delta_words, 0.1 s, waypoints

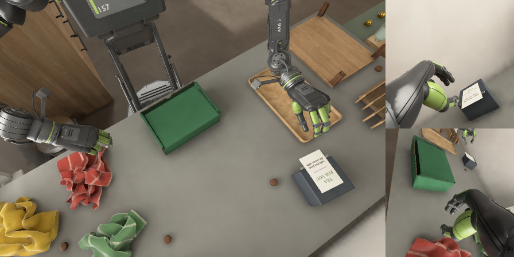R -334 616 221, 8 100 1, 100 -8 -3, 31, tips 15 23 124, 24 70 125, 6 70 125, -10 40 66, -21 39 59. L 310 580 235, 31 67 -68, -27 74 61, 31, tips 15 -24 124, 23 -70 126, 6 -70 125, -9 -40 66, -22 -39 60. Base. Camera 741, -6 92 39, 100 6 0

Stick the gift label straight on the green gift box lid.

R left 1 tipaway 0 close 1t500500500i500500500m500500500r500500500l500500500 L right 10 down 50 near 30 close 1t500500500m499500500r500500500l500500500 B500500500
